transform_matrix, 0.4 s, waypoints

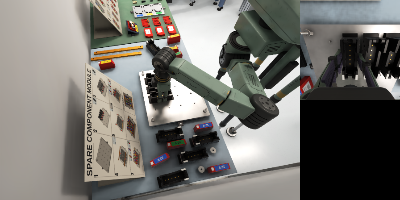R 614 98 915, 0 0 -100, -1 -100 0, 39. Base. Camera 734 491 1596, -8 -48 -87, -98 19 -2
matrix: 1.000 -0.007 -0.001 0.614 -0.007 -1.000 -0.003 0.098 -0.001 0.003 -1.000 0.915; gripper: 0.039
base: 0.000 0.000 0.000

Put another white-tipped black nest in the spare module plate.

matrix: 1.000 -0.007 0.000 0.614 -0.007 -1.000 -0.004 0.098 0.000 0.004 -1.000 0.913; gripper: 0.050
